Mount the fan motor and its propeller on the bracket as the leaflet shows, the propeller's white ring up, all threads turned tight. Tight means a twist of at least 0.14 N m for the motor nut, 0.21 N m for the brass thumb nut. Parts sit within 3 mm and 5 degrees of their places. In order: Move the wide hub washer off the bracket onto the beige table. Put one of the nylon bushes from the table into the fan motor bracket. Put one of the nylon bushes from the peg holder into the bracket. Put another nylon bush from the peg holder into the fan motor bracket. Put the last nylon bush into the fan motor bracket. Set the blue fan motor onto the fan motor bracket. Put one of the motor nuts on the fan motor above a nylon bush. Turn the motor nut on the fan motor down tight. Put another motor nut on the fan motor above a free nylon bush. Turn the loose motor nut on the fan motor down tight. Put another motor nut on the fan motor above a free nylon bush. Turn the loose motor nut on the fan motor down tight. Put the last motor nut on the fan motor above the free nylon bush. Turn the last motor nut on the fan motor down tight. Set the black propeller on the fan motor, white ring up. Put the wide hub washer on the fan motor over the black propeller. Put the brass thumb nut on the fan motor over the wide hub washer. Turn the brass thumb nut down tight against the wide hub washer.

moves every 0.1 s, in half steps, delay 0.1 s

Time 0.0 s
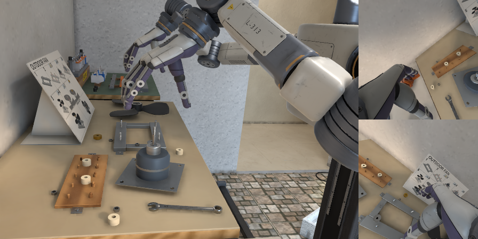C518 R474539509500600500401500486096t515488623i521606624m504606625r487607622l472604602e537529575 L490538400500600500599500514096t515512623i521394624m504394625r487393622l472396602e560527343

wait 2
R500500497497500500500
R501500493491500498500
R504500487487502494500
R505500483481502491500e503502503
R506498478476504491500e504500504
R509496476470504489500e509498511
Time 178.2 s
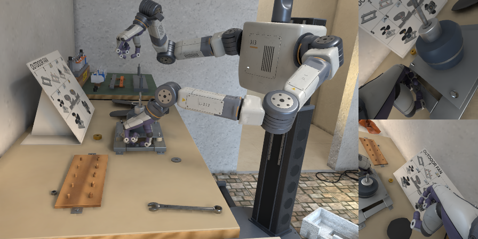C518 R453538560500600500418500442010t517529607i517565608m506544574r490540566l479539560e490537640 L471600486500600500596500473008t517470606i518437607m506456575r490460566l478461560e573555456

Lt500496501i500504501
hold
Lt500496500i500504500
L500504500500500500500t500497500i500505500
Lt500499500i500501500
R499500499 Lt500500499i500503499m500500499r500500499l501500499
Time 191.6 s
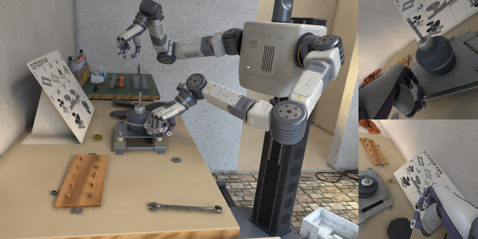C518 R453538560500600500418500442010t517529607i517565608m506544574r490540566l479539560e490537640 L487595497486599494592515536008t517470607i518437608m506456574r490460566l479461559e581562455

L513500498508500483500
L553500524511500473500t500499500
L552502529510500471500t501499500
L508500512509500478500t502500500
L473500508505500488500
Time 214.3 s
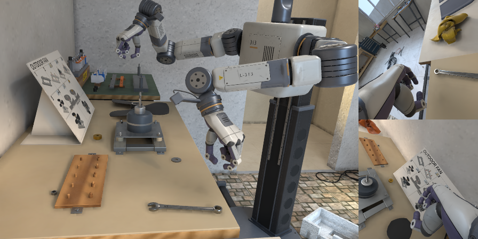C518 R453538560500600500418500442010t517529607i517565608m506544574r490540566l479539560e490537640 L531585422500600500431500572010t518470606i517435608m507457574r490460566l479461559e593518433

L517498469500482500500e506492497
L509498484e503496500
hold
hold
hold
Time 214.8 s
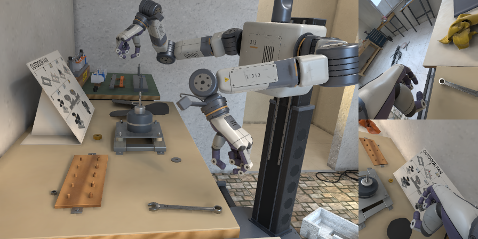C518 R453538560500600500418500442010t517529607i517565608m506544574r490540566l479539560e490537640 L534584417500600500424500565010t518470606i517435608m507457574r490460566l479461559e595518432

hold
B500502496
B502505487
B505510476
B507514465
B508519455
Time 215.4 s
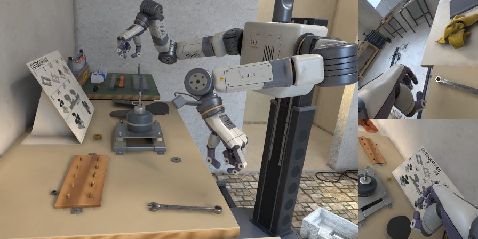C518 R453538565500600500416500446010t517529607i517565608m506544574r490540566l479539560e495537644 L528584418500600500427500568010t518470606i517435608m507457574r490460566l479461559e587518429

B509524446
B509528438
B509531431
B509534425
B508537422
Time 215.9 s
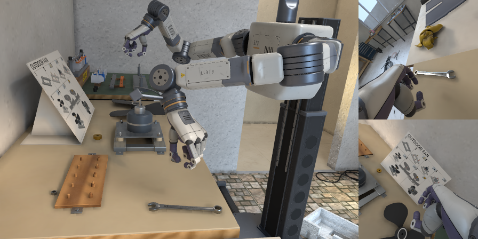C518 R459538584500600500406500466010t517529607i517565608m506544574r490540566l479539560e519537653 L500584425500600500443500582010t518470606i517435608m507457574r490460566l479461559e559518423

B506539418
B503539419
B500539419
B498539420
B497536424
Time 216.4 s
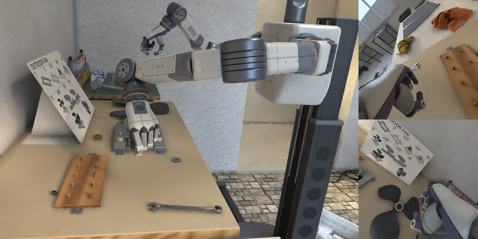C518 R478538607500600500400500495010t517529607i517565608m506544574r490540566l479539560e556537655 L471584443500600500470500595010t518470606i517435608m507457574r490460566l479461559e527518424

L499500499500500500500 B495533429
B493529437
B493525445
B494521452
B494516462
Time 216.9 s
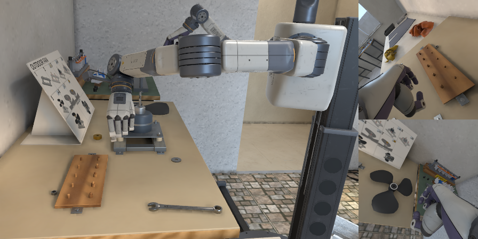C518 R503538621500600500402500518010t517529607i517565608m506544574r490540566l479539560e588537650 L457584463500600500493500600010t518470606i517435608m507457574r490460566l479461559e508518431

L499502501 B495511472
B497507484
hold
hold
hold
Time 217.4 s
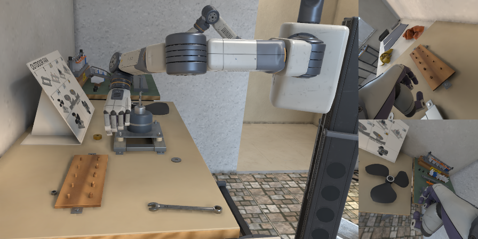C518 R511538625500600500403500525010t517529607i517565608m506544574r490540566l479539560e597537648 L454584470500600500500500600010t518470606i517435608m507457574r490460566l479461559e505518434

hold
hold
hold
hold
L494504483t500501500i500499500
